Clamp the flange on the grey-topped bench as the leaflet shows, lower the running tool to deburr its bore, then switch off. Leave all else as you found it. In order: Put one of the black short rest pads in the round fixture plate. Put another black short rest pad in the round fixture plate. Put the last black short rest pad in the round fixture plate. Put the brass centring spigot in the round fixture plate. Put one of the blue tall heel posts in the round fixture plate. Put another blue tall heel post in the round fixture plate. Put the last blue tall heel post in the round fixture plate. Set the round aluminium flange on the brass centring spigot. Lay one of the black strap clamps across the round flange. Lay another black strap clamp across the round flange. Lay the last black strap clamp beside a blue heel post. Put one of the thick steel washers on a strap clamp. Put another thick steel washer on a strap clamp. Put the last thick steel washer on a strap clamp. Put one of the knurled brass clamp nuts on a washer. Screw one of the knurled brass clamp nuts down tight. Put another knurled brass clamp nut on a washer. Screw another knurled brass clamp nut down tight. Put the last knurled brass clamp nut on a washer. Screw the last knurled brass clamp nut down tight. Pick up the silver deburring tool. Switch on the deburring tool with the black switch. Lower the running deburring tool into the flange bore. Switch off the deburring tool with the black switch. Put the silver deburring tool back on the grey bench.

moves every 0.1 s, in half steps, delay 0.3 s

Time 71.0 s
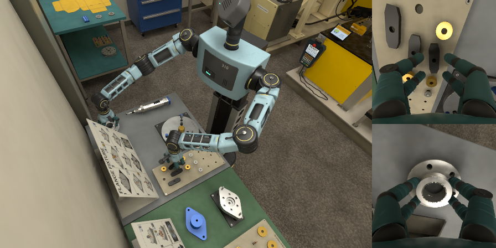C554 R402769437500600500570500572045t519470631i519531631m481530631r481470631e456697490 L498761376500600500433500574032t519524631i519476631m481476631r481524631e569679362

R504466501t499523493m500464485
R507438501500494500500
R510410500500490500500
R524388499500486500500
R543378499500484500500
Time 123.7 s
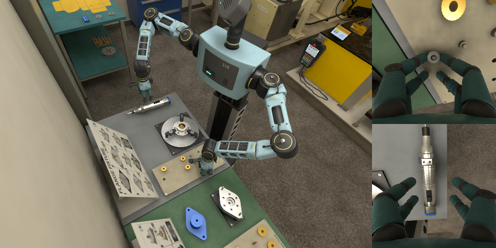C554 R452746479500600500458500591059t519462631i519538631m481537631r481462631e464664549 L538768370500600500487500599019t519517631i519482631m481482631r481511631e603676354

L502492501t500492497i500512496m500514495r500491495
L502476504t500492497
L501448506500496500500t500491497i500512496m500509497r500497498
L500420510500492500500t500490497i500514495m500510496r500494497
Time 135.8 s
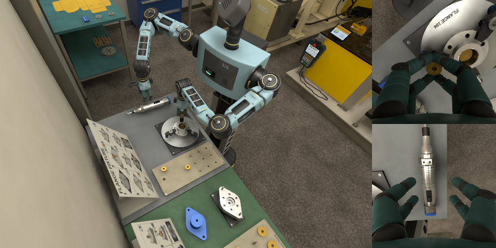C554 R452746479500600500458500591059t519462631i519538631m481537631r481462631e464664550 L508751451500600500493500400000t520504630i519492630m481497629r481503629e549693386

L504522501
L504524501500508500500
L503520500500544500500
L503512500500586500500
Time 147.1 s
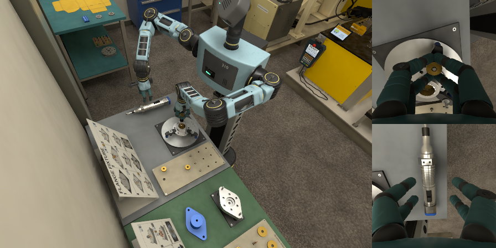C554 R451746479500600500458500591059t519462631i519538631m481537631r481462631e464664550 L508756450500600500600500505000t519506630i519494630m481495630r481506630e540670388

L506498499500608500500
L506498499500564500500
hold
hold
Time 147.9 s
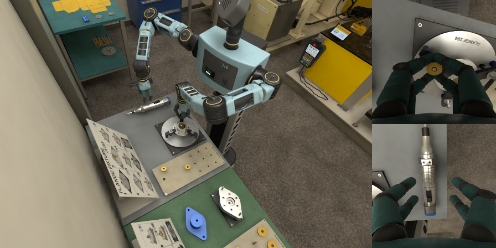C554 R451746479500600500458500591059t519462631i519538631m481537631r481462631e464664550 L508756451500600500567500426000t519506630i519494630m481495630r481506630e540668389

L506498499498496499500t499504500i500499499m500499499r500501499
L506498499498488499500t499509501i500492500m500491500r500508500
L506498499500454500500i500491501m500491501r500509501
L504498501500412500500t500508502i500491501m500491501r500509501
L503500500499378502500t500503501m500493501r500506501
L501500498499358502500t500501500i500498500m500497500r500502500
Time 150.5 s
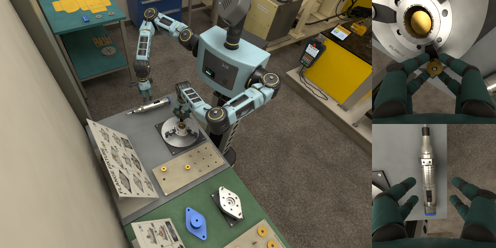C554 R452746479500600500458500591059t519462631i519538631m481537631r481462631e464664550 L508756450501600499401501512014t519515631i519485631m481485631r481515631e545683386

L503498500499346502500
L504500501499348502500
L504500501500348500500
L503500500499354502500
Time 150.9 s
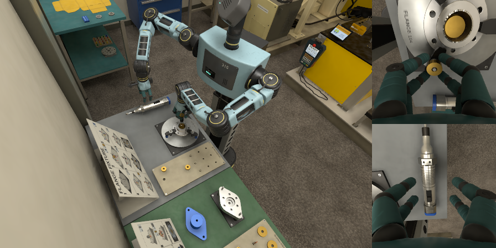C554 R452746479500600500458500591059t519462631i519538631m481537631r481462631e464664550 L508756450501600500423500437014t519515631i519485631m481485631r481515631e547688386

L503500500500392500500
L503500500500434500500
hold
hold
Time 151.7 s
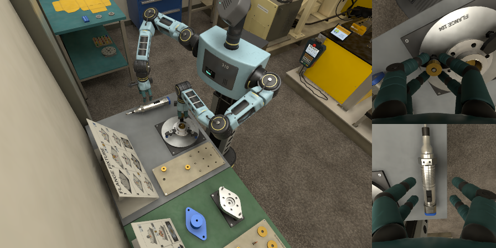C554 R452746479500600500458500591059t519462631i519538631m481537631r481462631e464664550 L508756451501600500510500401014t519515631i519485631m481485631r481515631e549695387

Lt500494500i500505500
Lt500494500i500505500m500506500r500495500
Lt500494500i500505500m500507499r500500499
Li500505500m500507499r500501500
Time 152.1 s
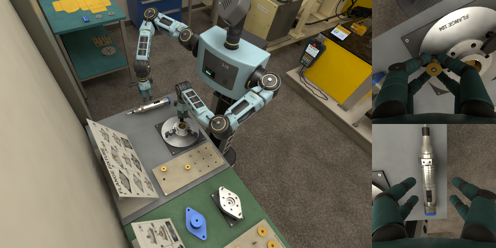C554 R452746479500600500458500591059t519462631i519538631m481537631r481462631e464664550 L508756451501600500510500401005t519510631i519489631m481488632r481512631e549695387

Lt500498499i500501499m500504498r500497499
Lt500495497i500507497m500510496r500490497
Lt500491495i500512493m500515492r500484494
Lt500489494i500515492m500518490r500482492
L503498500500508500500t500490495
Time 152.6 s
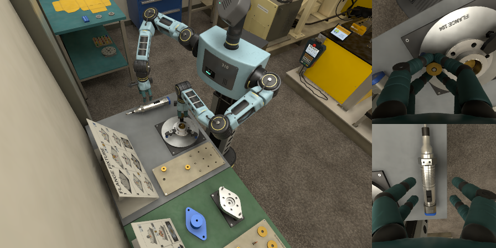C554 R452746479500600500458500591059t519462631i519538631m481537631r481462631e464664550 L508756451501600500510500401000t519506632i519492631m481491632r481511631e549695387

L504498501500546500500i500515493m500517492
L504498501500590500500
L503498500500624500500
L504498498500644500500
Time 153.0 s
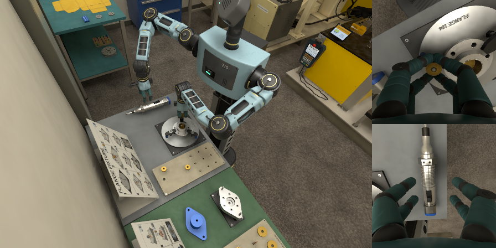C554 R451746479500600500458500591059t519462631i519538631m481537631r481462631e464664550 L508756450501600500508500400000t519505630i519493630m481494630r481507630e549694387

L504498498500650500500
L503498500500654500500
L503498500500654500500
L503498500500654500500
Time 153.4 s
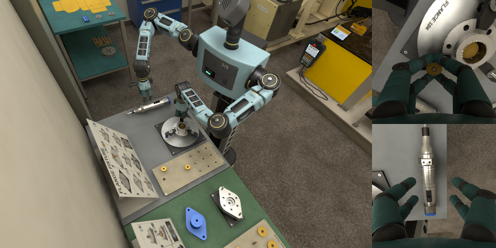C554 R452746479500600500458500591059t519462631i519538631m481537631r481462631e464664550 L508756451501600500449500414000t519504630i519493631m481495631r481507630e547689386

L501498498501654498500
L501498498501654498500
L503498500501654498500
L503498500502652501500
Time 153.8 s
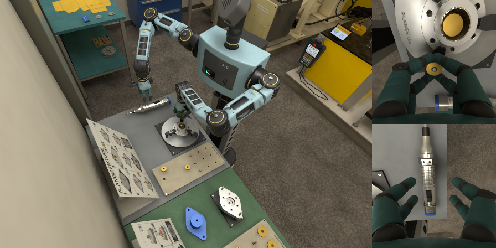C554 R452746479500600500458500591059t519462631i519538631m481537631r481462631e464664549 L508756451500600499403500477000t519504630i519493631m481495630r481507630e545684386

L503498500502652501500
L503498500502652501500
L503498500500654500500
L503498500500654500500
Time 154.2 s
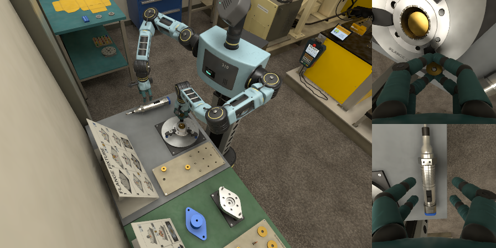C554 R452746479500600500458500591059t519462631i519538631m481537631r481462631e464664549 L508756450501600500416501554000t519504630i519493631m481495631r481507630e543680386

L503498500500654500500
L502498501501654498500
L502498501501654498500
L502498501501654498500
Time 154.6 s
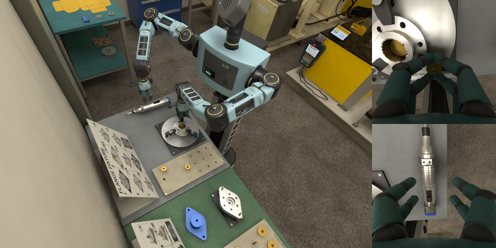C554 R452746479500600500458500591059t519462631i519538631m481537631r481462631e464664550 L508756450500600499481501598000t520504630i519493631m481498630r481504629e542676387

L502498501501654498500
L504498501500652500500
L504498501500652500500
L504498501500654500500
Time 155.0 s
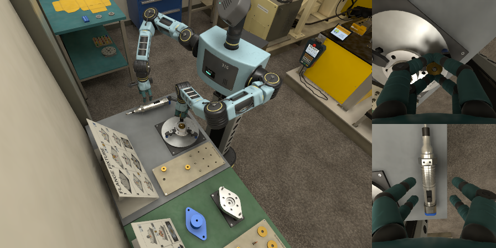C554 R452746479500600500458500591059t519462631i519538631m481537631r481462631e464664550 L508756450500600500558500581000t520504630i519493631m481498630r481504629e541673388

L504498501501654498500
L504498501501654498500
L504498501501654498500t499491496
L504498501500646500500
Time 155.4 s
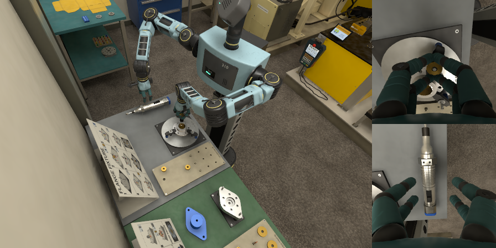C554 R451746479500600500458500591059t519462631i519538631m481537631r481462631e464664550 L507756450500600499599500514000t520504630i519493631m481498630r481504629e540670388

L506498499500608500500
L506498499500564500500i500516492
hold
hold
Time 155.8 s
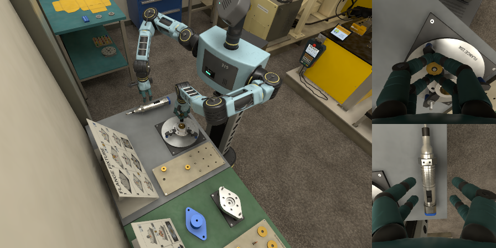C554 R451746479500600500458500591059t519462631i519538631m481537631r481462631e464664550 L507756451500600500580500440000t520504630i519493631m481498630r481504629e540669389

hold
hold
hold
L506498499499498502500t499496498i500510495m500506496r500494497
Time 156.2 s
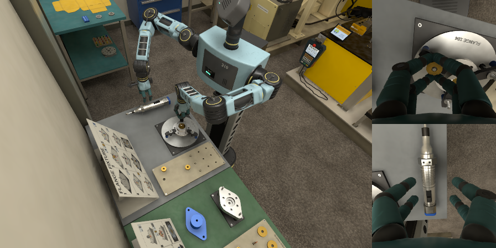C554 R451746479500600500458500591059t519462631i519538631m481537631r481462631e464664550 L507756451501600500567500425000t520504630i519493631m481498630r481504629e540668389

L506498499499496502500t499504499i500500498m500496499r500504500
L506498499499488502500t499510501i500493500m500488501r500511502
L506498499499456502500t499511501i500493501m500487502r500512502
L504498501499416502500t499511501i500493501m500487502r500512502
L503498500499382502500t500505501i500495501m500490502r500509502
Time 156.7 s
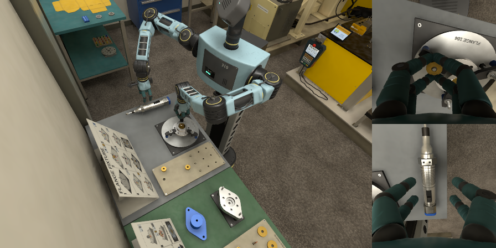C554 R451746479500600500458500591059t519462631i519538631m481537631r481462631e464664550 L508756451500600500567500426000t519506630i519492630m481496629r481505629e540668389

L503500500500364500500t500501500i500498500m500495500r500502500
L501500498502356501500m500501500
L503500500502354501500r500498500
L503498500500354503500t500499500
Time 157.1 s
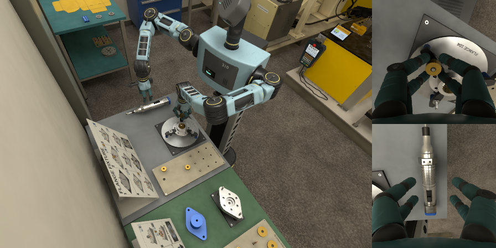C554 R452746479500600500458500591059t519462631i519538631m481537631r481462631e464664550 L508756451500600499591500459016t519517631i519485631m481483631r481517631e540669389

L504498501499354502500r500499500
L504498501500354500500
L503500500500352500500
L503500500502352501500
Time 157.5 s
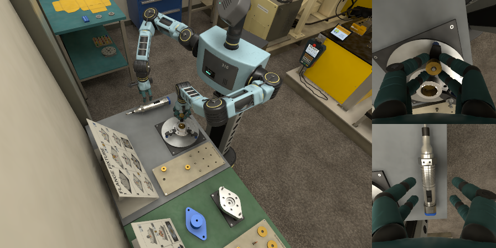C554 R452746479500600500458500591059t519462631i519538631m481537631r481462631e464664550 L508756450500600500594500534015t519516631i519485631m481484631r481516631e541671388

L503500500500352503500
L504498498499354502500
L503498500499354502500
L503498500500354500500
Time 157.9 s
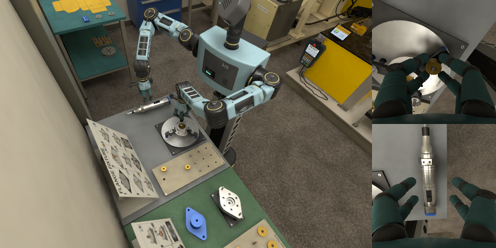C554 R452746479500600500458500591059t519462631i519538631m481537631r481462631e464664550 L508756451500600500543500590014t519515631i519485631m481485631r481515631e541674387

L503500500500352500500
L503500500502352501500
L503500500499352502500
L503500500499352502500
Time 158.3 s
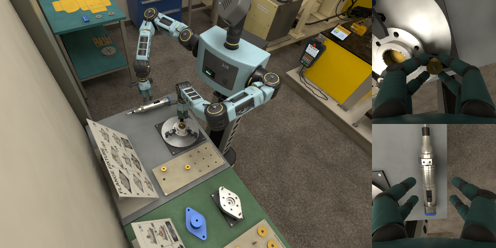C554 R452746479500600500458500591059t519462631i519538631m481537631r481462631e464664550 L508756450500600499468501595014t519515631i519485631m481485631r481515631e542677386

L503500500499352502500
L503498500499354502500
L504500501502354501500
L503500500502354501500
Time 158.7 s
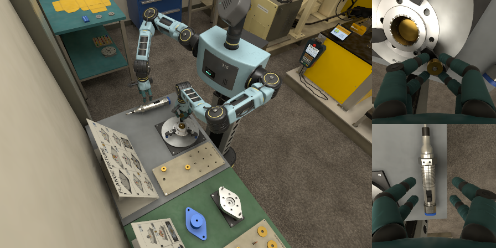C554 R452746479500600500458500591059t519462631i519538631m481537631r481462631e464664550 L508756450500600499411500545014t519515631i519485631m481485631r481515631e544681386

L503500500502352501500
L503500500500352500500
L503498500500352500500
L502498501500352500500
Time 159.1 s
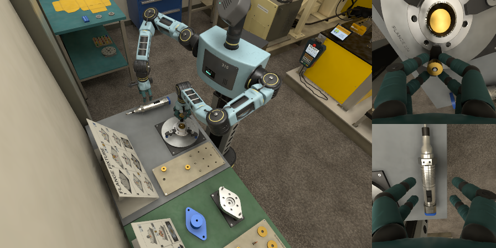C554 R452746479500600500458500591059t519462631i519538631m481537631r481462631e464664550 L508756450500600500402500479014t519515631i519485631m481485631r481515631e545684386

L503500500500360500500
L503500500499396502500
hold
hold
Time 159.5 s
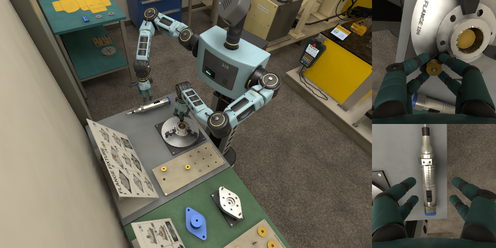C554 R452746479500600500458500591059t519462631i519538631m481537631r481462631e464664550 L508756450500600500454500411014t519515631i519485631m481485631r481515631e548691386

L503498500500490500500
hold
hold
L503500500
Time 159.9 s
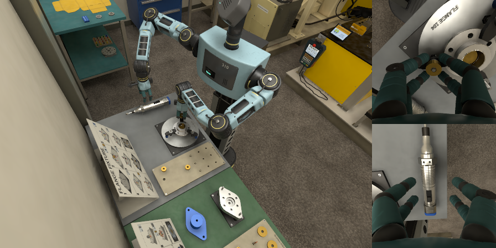C554 R452746479500600500458500591059t519462631i519538631m481537631r481462631e464664550 L508756450500600499487499401014t519515631i519485631m481485631r481515631e549693386

hold
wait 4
Lt500495500i500505500m500505500r500495500
hold
Lt500495500m500505500r500495500
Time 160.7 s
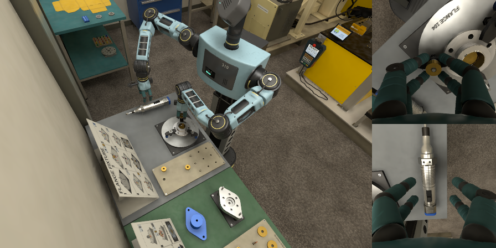C554 R452746479500600500458500591059t519462631i519538631m481537631r481462631e464664550 L508756450500600499488499401014t519515631i519485631m481485631r481515631e549693386

Lt500495500i500505500m500506500r500495500
Lt500495500i500505500m500506500r500495500
Lt500495500i500505500m500506500r500500499
L506500499500524500500i500505500m500507499r500501499
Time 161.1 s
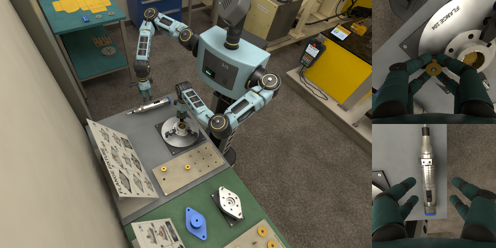C554 R452746479500600500458500591059t519462631i519538631m481537631r481462631e464664550 L508756450500600499488499401004t519510631i519490631m481488632r481511631e549693386

L504500501500564500500t500497498i500506497m500508496r500492497
L503500500500604500500t500493496i500511494m500513493r500486494
L503500500500630500500t500490494i500515491m500517490r500481491
L503498500500644500500i500515492r500482492
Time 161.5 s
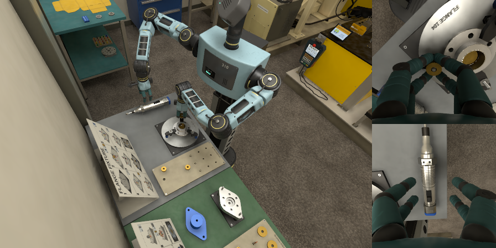C554 R452746479500600500458500591059t519462631i519538631m481537631r481462631e464664550 L508756451500600500483500401000t519506632i519492632m481491633r481511631e549693386

L503498500500648500500
L504496498500650500500m500512494
L504496498500648500500r500488494
L503496500500648500500
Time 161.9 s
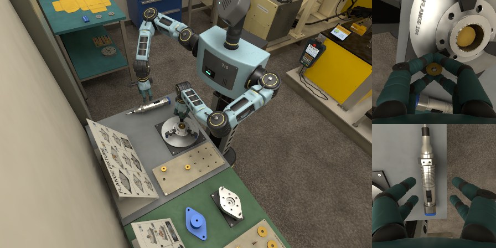C554 R451746479500600500458500591059t519462631i519538631m481537631r481462631e464664550 L508757451500600500420500439000t519503629i519495630m481497629r481504629e546688386

L503496500498648499500t499494497
L503496500498650499500
L503496500500650500500
L503496500500648500500
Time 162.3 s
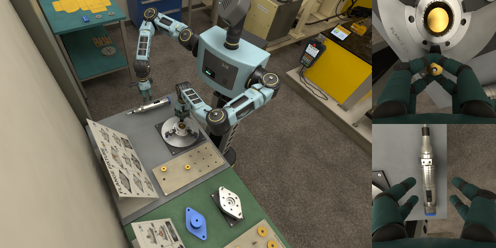C554 R452746479500600500458500591059t519462631i519538631m481537631r481462631e464664549 L508757451500600500401500512000t520502629i519496629m481498629r481504630e544683386

L503496500500648500500
L503496500500648500500
L504496501500648500500
L504496501500648500500
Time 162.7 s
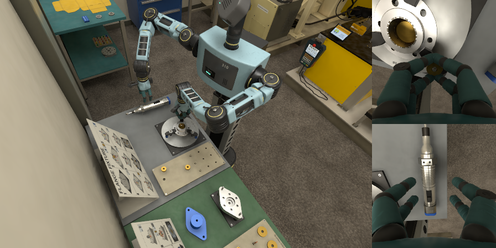C554 R452746479500600500458500591059t519462631i519538631m481537631r481462631e464664550 L508757450500600500439500579000t520502629i519496630m481498629r481505630e543678386

L504496501500648500500
L504496501500648500500
L504496501500648500500
L504496501500648500500
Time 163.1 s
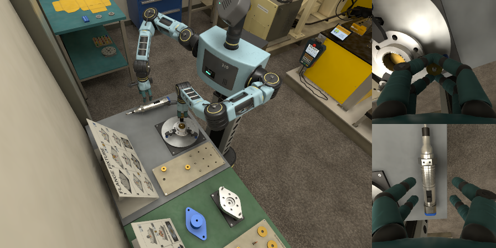C554 R451746479500600500458500591059t519462631i519538631m481537631r481462631e464664550 L508757450500600499512501599000t520502629i519496630m481498629r481505630e542675387

L504496501500648500500
L504496501500648500500r500485492
L504496501500650500500i500516492
L504496501498650499500
